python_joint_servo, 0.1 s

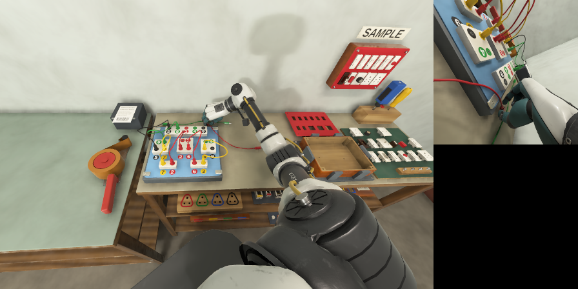R joints 32 42 78 82 -78 -85, 566 -406 31, 42 4 -91, 29 94 18, 6, tips 15 32 124, 15 61 126, 6 44 74, -10 40 66, -21 39 59. Torso joints 284. Base. Head -38 46. Camera 95 -55 578, 48 -42 -77, -61 -79 5
arm.servo_j([0.557, 0.740, 1.357, 1.436, -1.364, -1.490])
arm.gripper.move(0.006)
arm.move_thumb(0.015, 0.032, 0.124)
arm.move_index(0.015, 0.061, 0.126)
arm.move_middle(0.006, 0.044, 0.074)
arm.move_ring(-0.010, 0.040, 0.066)
arm.move_little(-0.021, 0.039, 0.059)
torso.move(0.284)
base.move(0.000, 0.000, 0.000)
head.move(-0.662, 0.806)

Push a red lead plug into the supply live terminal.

arm.servo_j([0.554, 0.739, 1.356, 1.436, -1.361, -1.495])
arm.move_index(0.016, 0.062, 0.125)
